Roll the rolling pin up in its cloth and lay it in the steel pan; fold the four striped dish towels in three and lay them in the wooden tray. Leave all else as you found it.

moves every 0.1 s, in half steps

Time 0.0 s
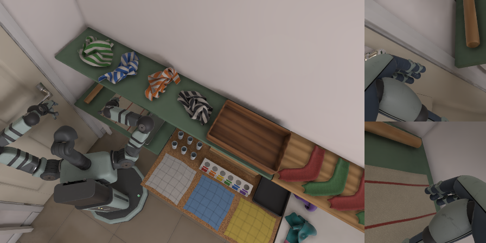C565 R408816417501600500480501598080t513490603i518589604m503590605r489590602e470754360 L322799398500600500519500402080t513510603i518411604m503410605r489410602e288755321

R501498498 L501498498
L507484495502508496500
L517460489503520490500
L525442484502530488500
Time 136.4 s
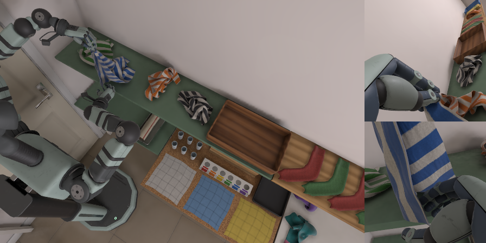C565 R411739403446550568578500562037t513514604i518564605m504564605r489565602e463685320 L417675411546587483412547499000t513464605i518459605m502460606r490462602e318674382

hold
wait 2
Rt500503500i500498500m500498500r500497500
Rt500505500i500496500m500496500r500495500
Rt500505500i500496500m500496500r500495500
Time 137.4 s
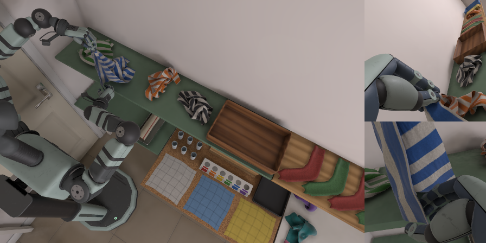C565 R411739403446550568578500562022t513522605i518556605m504557605r489555602e463685320 L417675411546587483412547499000t513464605i518459605m502460606r490462602e318674382

Rt500504500i500496500m500496500r500495500
Rt500504500i500496500m500496500r500495500
Rt500505500i500496500m500496500r500495500
Rt500505500i500496500m500496500r500495500
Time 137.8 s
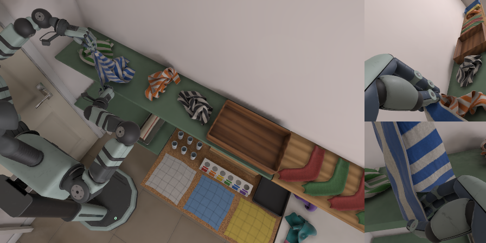C565 R411739403446550568578500562013t513526605i518552605m504552605r489550602e463685320 L417675411546587483412547499000t513464605i518459605m502460606r490462602e318674382

Rt500505500i500496500m500496500r500495500
Rt500505500i500496500m500496500r500494500
Rt499505500i500495500m500496500
Rt499505500i500495500m500496500
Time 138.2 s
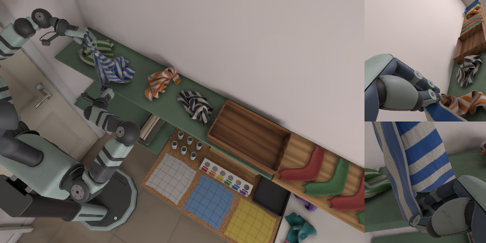C565 R411739403446550568578500562002t513532605i518547605m504548605r489543603e463685320 L417675411546587483412547499000t513464605i518459605m502460606r490462602e318674382

Rt500505500i500495500m500496500
Rt500506499i500495499m500495500r500496500
Rt500507499i500494499m500495500r500496500
Rt500506499i500493498m500494499
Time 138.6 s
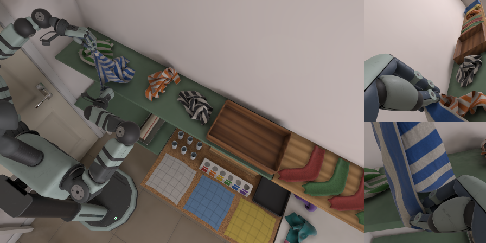C565 R411739403446550568578500562000t513534606i518545606m504544606r489540603e463685320 L417675411546587483412547499000t513464605i518459605m502460606r490462602e318674382

Rt500503499m500494499
Rt501513496i499493498m500496498
Rt502526490i498487495m500494496
Rt504536482i497481491m501491494
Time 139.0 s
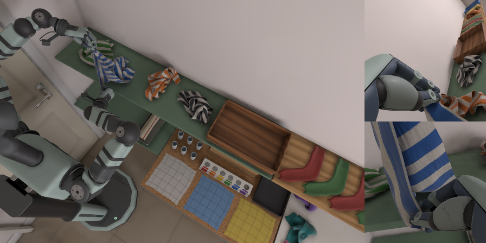C565 R411739403446550568578500562000t514536606i520543606m503540605r489538602e463685320 L417675411546587483412547499000t513464605i518459605m502460606r490462602e318674382

Rt504536481i496480490m501490494
Rt503534482m502492496
hold
hold
hold
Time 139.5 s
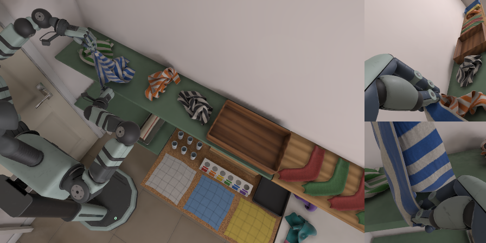C565 R411739403446550568578500562000t513538605i519544606m502538604r489538602e463685320 L417675411546587483412547499000t513464605i518459605m502460606r490462602e318674382

R522478485499494490500i497479489 L488498496501490498500
R542456473498488478500 L478496499503482499500
R553444465498486474500t504533482 L472492497503478499500
R552444462497486476500 L475490496503478499500
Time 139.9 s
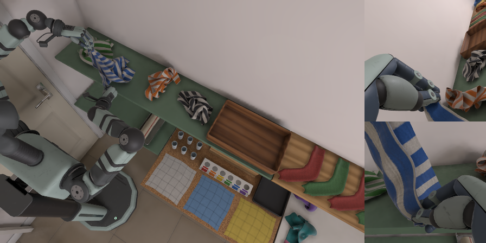C565 R418732399448557564574491567000t513539605i518545606m502539605r489538602e470682309 L413675412548587489412547491000t514464605i518458605m502460606r490462602e312672379

R553446465497484476500 L473492499503478499500e472500489
R554448468498484474500 L474494502503478499500e473502490
R552450471498486474500 L475496505503480499500e475498484
R550448470495486475500 L474496502503480499500
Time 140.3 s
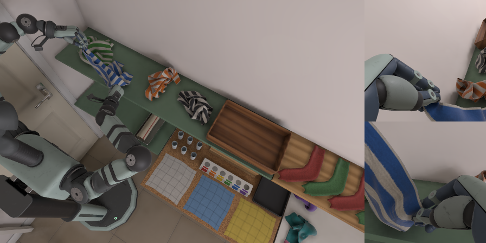C565 R429722392453567557563480575000t513539605i519545606m502539605r489538602e477681293 L408673413550587498415548478000t514464605i518458605m502460606r490462602e306672376

R547444468498486474500 L473494499502478496500
R542438468501488473500 L476494494502478496500e476504489
R533434472502492471500 L481498490502478496500e480508496
R527430476504494471500 L482502488502478496500e479510500
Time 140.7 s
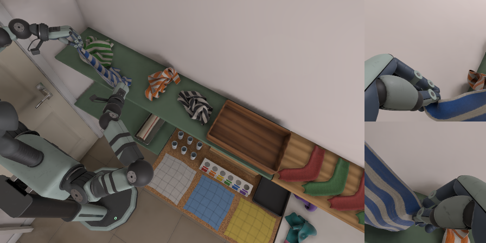C565 R439710386463576553552469580000t513540604i519545606m502539605r489538602e479680281 L404673413552585508421551466000t514464605i518458605m502460606r490462602e300673373

R523428478506494472500e495490472 L483504489502480496500e481510501
R523428478506494472500 L484504487502480496500e486510501
R524430477504494471500 L485504485500478496500e487510502
R525428475505494469500 L486504483500478496500e490508501
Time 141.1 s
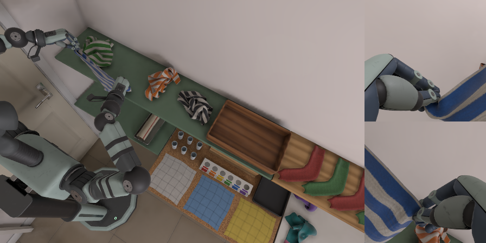C565 R444697383475580555541458581000t513541604i519545606m502539605r489538602e477678275 L401674411552584515428553456000t514464605i518458605m503460606r490462602e296675373

R523428474506494472500 L485502485502480496500e494508503
R525430475506496472500 L485502485502480496500e496506503
R525428475506496472500 L484504487502478496500e498504504
R523434478505496473500e497498494 L485504490502480496500e501502503
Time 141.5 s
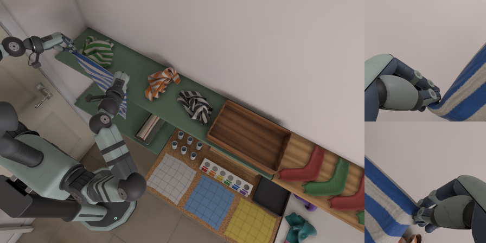C565 R450682378490581557528447580000t513541604i519546606m502539605r489538602e474675270 L398675409552582524437556446000t515464605i518458606m503461606r490462602e295676374

R515458485505496482500e504504502 L490502493501488498500e501502503
L495500497500494500500
hold
L495500502
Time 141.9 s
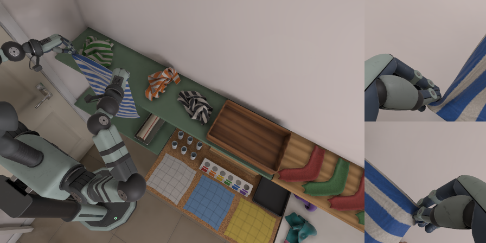C565 R452674376497580559520442579000t513542604i519547607m502538604r489538602e474675270 L397675408552581529442557442000t515463605i518457606m503462605r490462602e295676374

hold
R503498495
hold
hold
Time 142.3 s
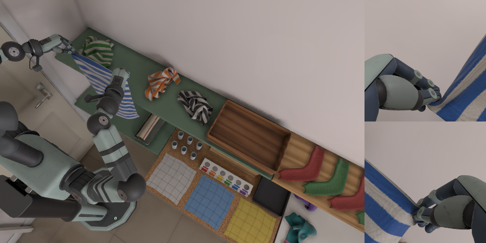C565 R452674376497580559520442579000t513542604i519547607m502538604r489538602e474675270 L397675408551581529443557442000t515463605i518457606m503462605r490462602e295676374

hold
hold
hold
hold
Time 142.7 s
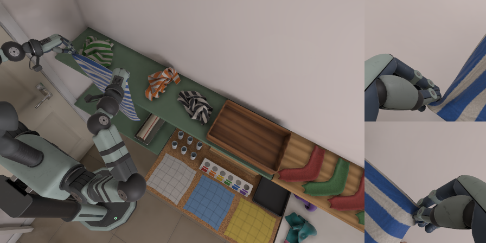C565 R452674376497580559520442579000t513542604i519547607m502538604r489538602e474675270 L397675408551581529443557442000t515463605i518457606m503462605r490462602e295676374

hold
hold
hold
hold
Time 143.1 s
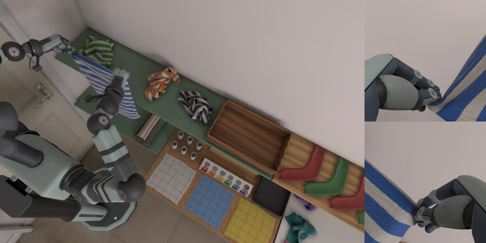C565 R452674376497580559520442579000t513542604i519547607m502538604r489538602e474675270 L397675408551581529443557442000t515463605i518457606m503462605r490462602e295676374

hold
hold
hold
hold
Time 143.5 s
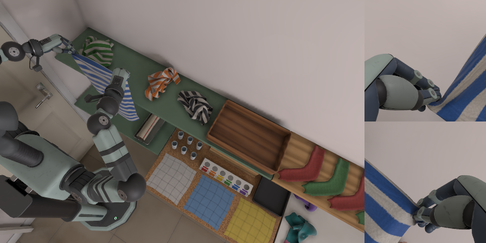C565 R452674376497580559520442579000t513542604i519547607m502538604r489538602e474675270 L397675408551581529443557442000t515463605i518457606m503462605r490462602e295676374

hold
hold
hold
hold
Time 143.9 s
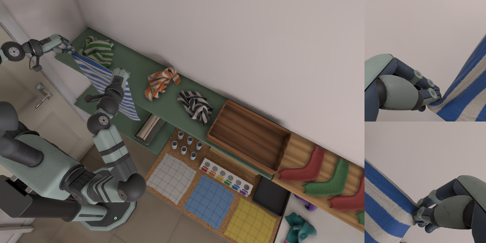C565 R452674376497580559520442579000t513542604i519547607m502538604r489538602e474675270 L397675408551581529443557442000t515463605i518457606m503462605r490462602e295676374

hold
hold
hold
hold
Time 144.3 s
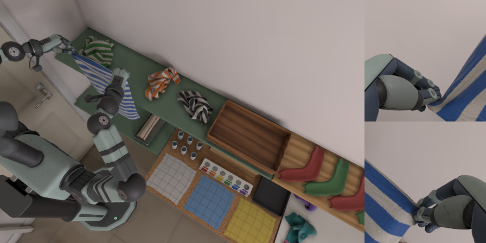C565 R452674376497580559520442579000t513542604i519547607m502538604r489538602e474675270 L397675408551581529443557442000t515463605i518457606m503462605r490462602e295676374

hold
hold
hold
hold
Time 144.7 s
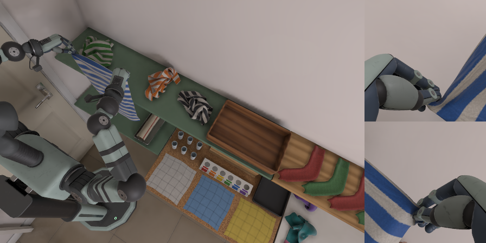C565 R452674376497580559520442579000t513542604i519547607m502538604r489538602e474675270 L397675408551581529443557442000t515463605i518457606m503462605r490462602e295676374

hold
hold
hold
hold
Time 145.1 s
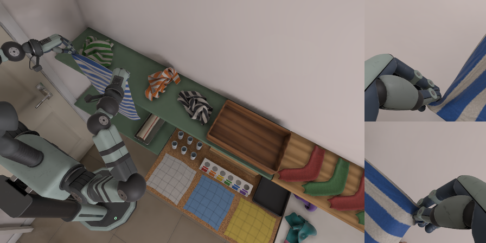C565 R452674376497580559520442579000t513542604i519547607m502538604r489538602e474675270 L397675408551581529443557442000t515463605i518457606m503462605r490462602e295676374

hold
hold
hold
hold
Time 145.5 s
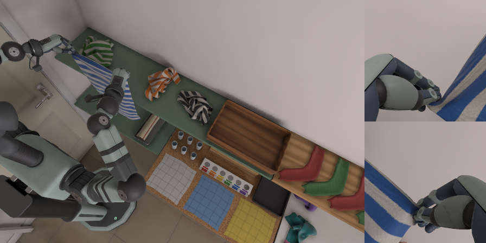C565 R452674376497580559520442579000t513542604i519547607m502538604r489538602e474675270 L397675408551581529443557442000t516463605i518457606m503462605r490462602e295676374

hold
hold
hold
hold
hold
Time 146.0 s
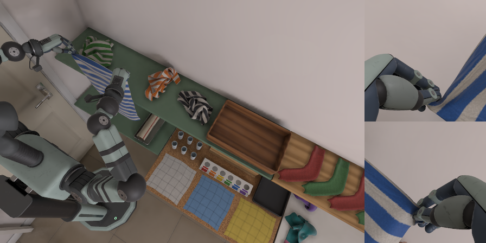C565 R452674376497580559520442579000t513542604i519547607m502538604r489538602e474675270 L397675408551581529443557442000t516463605i518457606m503462605r490462602e295676374

hold
hold
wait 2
R498500499 L499500497
R495500502 L505502496e507502508
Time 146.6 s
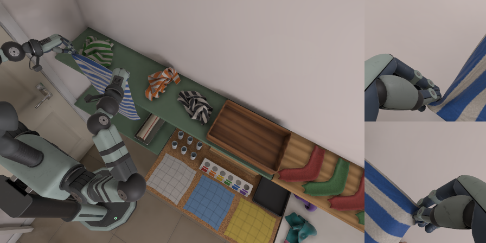C565 R452674377497580559520442579000t513542604i519547607m502538604r489538602e474675270 L397675407551581529443557441000t515463605i518457606m503462605r490462602e296676373

R496500500
L501500498
hold
hold
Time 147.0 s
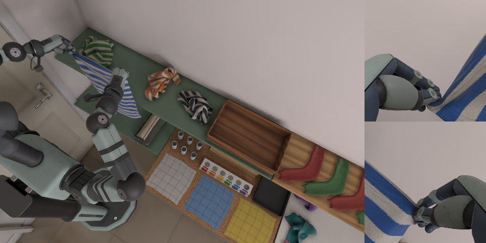C565 R451674377497580559520442579000t514541604i519547607m502538604r489538602e474675271 L398675407551581529442557441000t515463605i518457606m503462605r490462602e296676374

hold
hold
hold
hold
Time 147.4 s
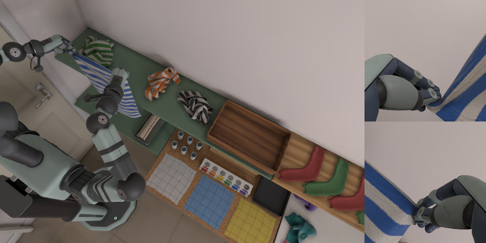C565 R451675377497580559520442579000t514541604i519547607m503537604r489538602e474675271 L398675407551581529442557442000t515463605i518457606m503462605r490462602e296676374

hold
hold
hold
hold
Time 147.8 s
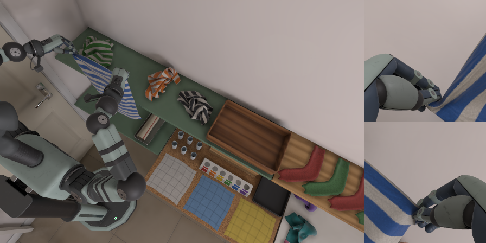C565 R451675377497580559520442579000t514541604i519547607m503537604r489538602e474675271 L398675407551581529442557442000t515463605i518457606m503462605r490462602e296676374

hold
hold
hold
hold
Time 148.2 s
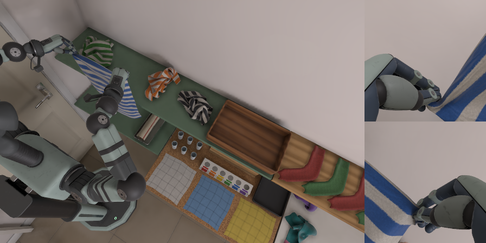C565 R451675377497580559520442579000t514541604i519547607m503537604r489538602e474675271 L398675407551581529442557442000t515463605i518457606m503462605r490462602e296676374

hold
hold
R498498499489494499500 L497498496495506509500e511500508
R498496499479488498500 L499496497491512518500
R498496499474486497500 L500498500488514523500
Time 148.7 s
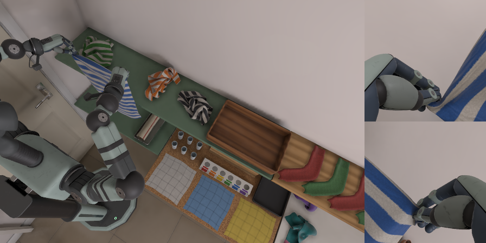C565 R451674377496583555518446582000t514542604i519547607m503537604r489538602e473673272 L398675407548584525438553442000t515463605i518457606m503462605r490462602e299675375

R498498499474486497500 L500498500488514523500
R498498499474486497500 L499498497488514523500t502469483
R498496499474486497500 L499496497488514523500
R496496498476486498500 L499496497488514523500
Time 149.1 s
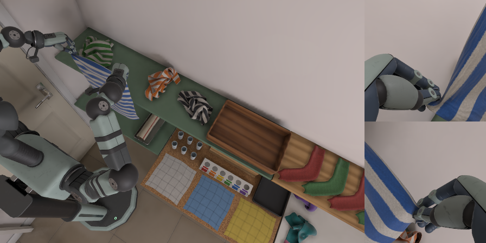C565 R451675377493592537508463593000t514542604i519547607m502538604r489538602e467668278 L398675407535593513425536445000t515463605i518456606m503462606r490462602e306670373

R496498498476486498500 L502498496488514523500
R498500499474486497500t503528484 L502498496489514524500
R498500499474486497500 L501498498489514524500
R498498499474486497500 L501498498488514523500
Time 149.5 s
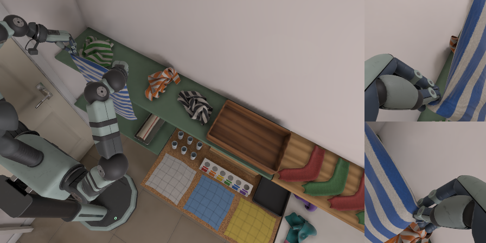C565 R450675377491598516497483599000t514543604i519547607m502538604r489538602e459663285 L398675407518598500414516452000t515462605i518456606m503462606r490462602e317664370

R498498499476486498500 L500498496490514519500e563472468
R496496498 L500498496493510512500
hold
hold
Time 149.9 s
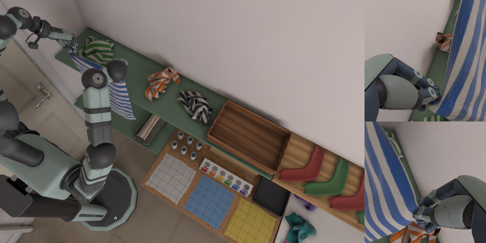C565 R450674377491599505491494599000t514543604i519548607m502538604r489538602e451660292 L398675407508599494410505457000t515462605i518455606m503462606r490462602e325660365

R500500496498500499500
R499500497
hold
hold
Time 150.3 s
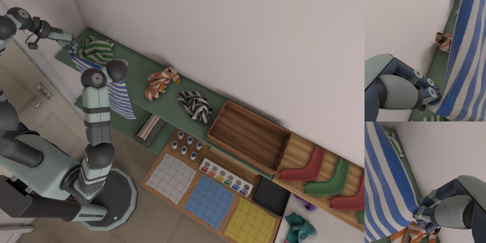C565 R450674376491599504491495599000t514543604i519548607m502538604r489538602e450660292 L398675406508600494410505457000t515462605i518455606m503462606r490462602e325660365

hold
hold
hold
hold
